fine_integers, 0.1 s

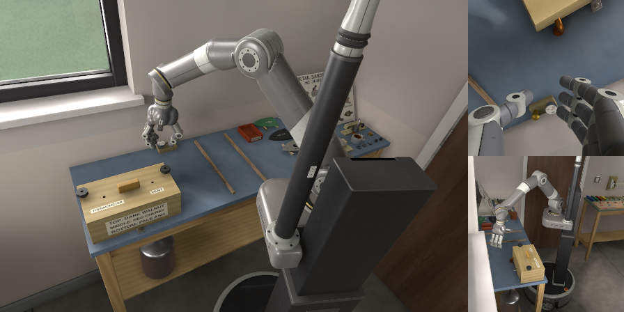R 474 498 129, 6 6 -100, 12 99 7, 43, tips 0 -34 176, 30 31 178, 0 32 178, -30 31 178. Base. Camera -500 416 866, 75 -17 -63, -13 -99 11
47357,49807,12908,1826,30744,1003,4314,0,-3418,17578,3034,3102,17825,0,3226,17849,-3034,3096,17813,0,0,0

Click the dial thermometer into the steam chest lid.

48712,49995,12403,-584,30641,1026,4256,0,-3392,17578,3034,3139,17834,0,3259,17858,-3034,3131,17821,-8,0,1
